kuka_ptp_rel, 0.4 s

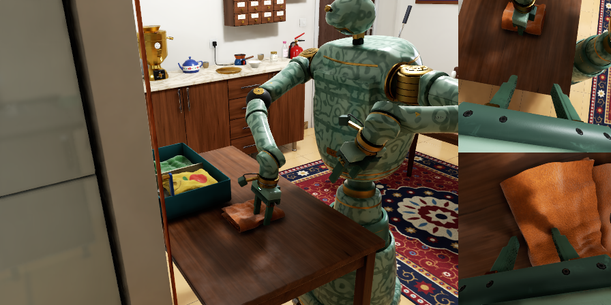R joints 82 -7 -112 61 100 -81 102, 489 50 808, 13 -8 -99, -5 -100 7, 58. L joints 93 85 -87 118 137 -83 -38, 390 312 1039, 7 -50 -86, -100 0 -8, 60. Torso joints 342. Base. Camera 1090 1031 1520, -41 -83 -38, -88 47 -5

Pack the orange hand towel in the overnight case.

R: PTP_REL {A1 -1.36, A2 -0.52, A3 -0.23, A4 -1.76, A5 -0.95, A6 0.90, A7 -1.01}
L: PTP_REL {A1 -0.01, A2 -0.09, A3 -0.01, A4 -0.13, A5 0.03, A6 -0.03, A7 -0.02}
